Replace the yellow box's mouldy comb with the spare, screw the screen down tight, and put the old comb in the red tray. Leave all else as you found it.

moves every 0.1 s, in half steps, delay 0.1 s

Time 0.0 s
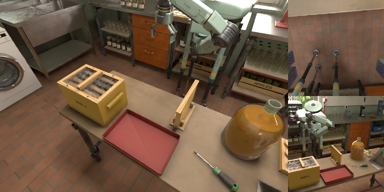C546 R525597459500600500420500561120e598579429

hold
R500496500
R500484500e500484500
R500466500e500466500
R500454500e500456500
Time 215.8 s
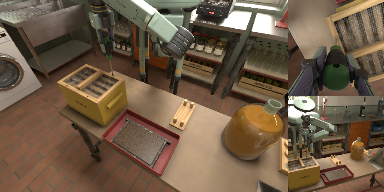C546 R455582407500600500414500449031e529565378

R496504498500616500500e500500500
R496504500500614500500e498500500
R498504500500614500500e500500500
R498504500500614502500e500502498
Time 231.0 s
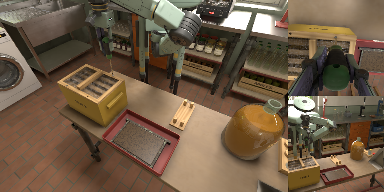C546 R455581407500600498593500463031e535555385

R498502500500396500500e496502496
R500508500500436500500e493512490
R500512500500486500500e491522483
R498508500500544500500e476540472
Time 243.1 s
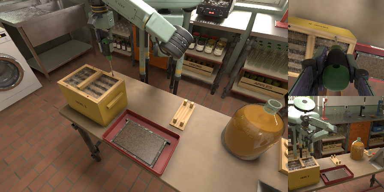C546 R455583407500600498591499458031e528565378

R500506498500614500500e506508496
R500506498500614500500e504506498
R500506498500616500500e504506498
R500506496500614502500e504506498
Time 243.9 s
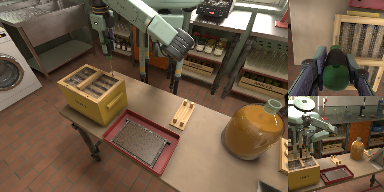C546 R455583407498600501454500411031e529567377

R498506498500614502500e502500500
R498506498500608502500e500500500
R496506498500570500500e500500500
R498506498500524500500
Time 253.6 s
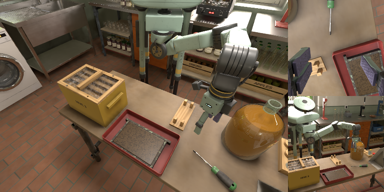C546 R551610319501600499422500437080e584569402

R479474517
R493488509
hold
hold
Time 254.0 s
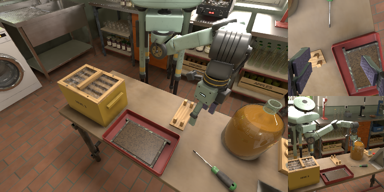C546 R546603324500600499422500437080e583566403

hold
hold
hold
hold
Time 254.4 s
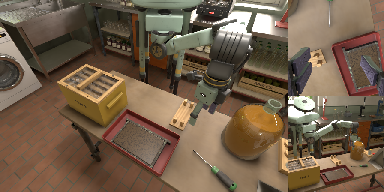C546 R546603324500600500422500437080e583566403

hold
hold
hold
hold
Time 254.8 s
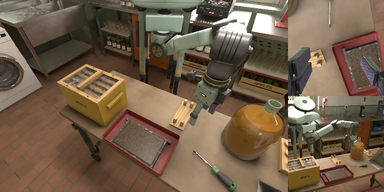C546 R546604324500600500422500437080e583566403

done
